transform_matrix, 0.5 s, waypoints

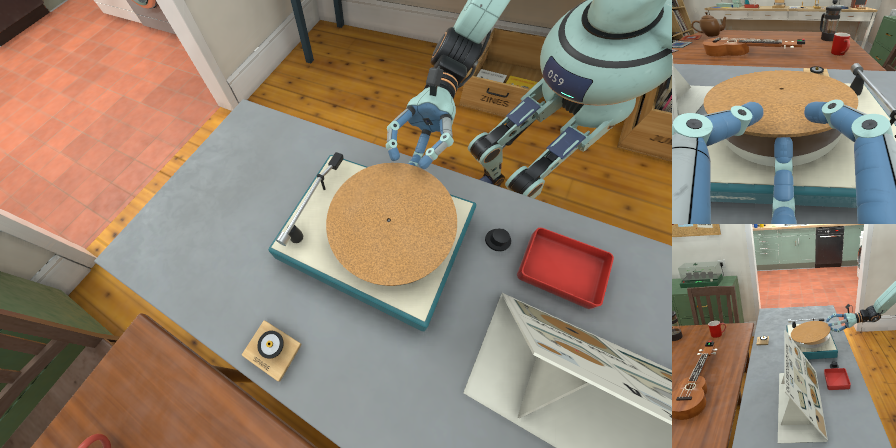R 679 125 147, 81 55 -19, 40 -77 -49, 37, tips 0 -30 146, 26 15 146, -17 9 144. Base. Camera 925 418 625, -12 -47 -87, -86 49 -15
matrix: 0.418 0.402 0.815 0.679 -0.320 -0.774 0.546 0.125 0.850 -0.489 -0.194 0.147; gripper: 0.037; thumb: 0.000 -0.030 0.146; index: 0.026 0.015 0.146; middle: -0.017 0.009 0.144
base: 0.000 0.000 0.000

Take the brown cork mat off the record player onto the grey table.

matrix: 0.406 0.409 0.817 0.680 -0.329 -0.769 0.549 0.126 0.853 -0.491 -0.177 0.147; gripper: 0.044; middle: -0.025 0.015 0.146
